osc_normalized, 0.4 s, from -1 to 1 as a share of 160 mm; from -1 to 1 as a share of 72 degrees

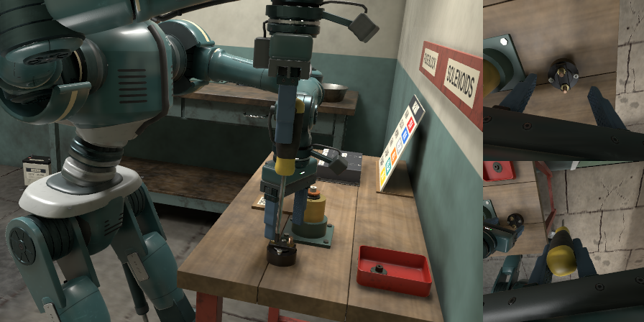R 500 -216 292, 0 1 -100, 33 -94 -1, 29. L 448 -29 71, 0 0 -100, -21 -98 0, 78. Base. Camera 705 -766 428, -41 86 -30, 89 45 6

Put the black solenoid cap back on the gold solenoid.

[0.000, 0.000, 0.000, 0.000, 0.000, 0.000, 1.00, -0.004, -0.002, -0.267, 0.000, 0.000, 0.000, -0.42, 0.000, 0.000, 0.000]
